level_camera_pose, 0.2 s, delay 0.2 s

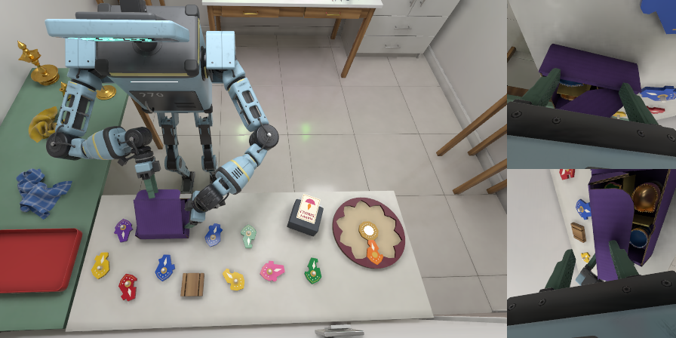R -346 906 391, 17 67 -73, -14 75 65, 52. L -229 1026 347, -50 86 -2, 3 0 -100, 90. Base. Camera 1096, 3 88 48, 100 -3 0
R414726348517567427486575565052 L443756337450586498503500400090 B500500500

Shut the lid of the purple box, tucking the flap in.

R417727348517567427486575565052 L443759337450587498503500400090
